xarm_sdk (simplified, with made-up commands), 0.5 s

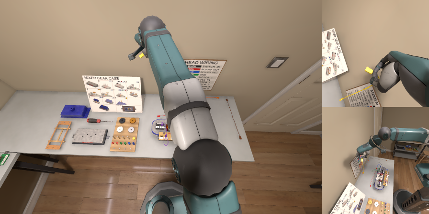R -48 772 555, 12 26 -96, -33 92 20, 0, tips 18 41 107, 19 53 109, 7 45 63. Base. Head 82 58. Camera -51 242 930, 7 52 -85, 99 -14 0
arm.set_servo_cartesian([-48.4, 772.0, 554.6, 168.0, 11.5, -162.6])
arm.set_gripper_position(0)
arm.move_thumb(17.9, 41.0, 106.8)
arm.move_index(18.9, 52.5, 108.8)
arm.move_middle(6.8, 44.8, 62.9)
base.move(0.0, 0.0, 0.0)
head.move(82.0, 58.1)

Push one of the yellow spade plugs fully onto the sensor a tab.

arm.set_servo_cartesian([-48.4, 771.9, 554.7, 168.0, 11.5, -162.7])
arm.move_thumb(19.9, 55.0, 97.8)
arm.move_index(22.1, 38.5, 98.8)
arm.move_middle(6.8, 44.7, 63.0)
base.move(0.1, 0.0, 0.0)
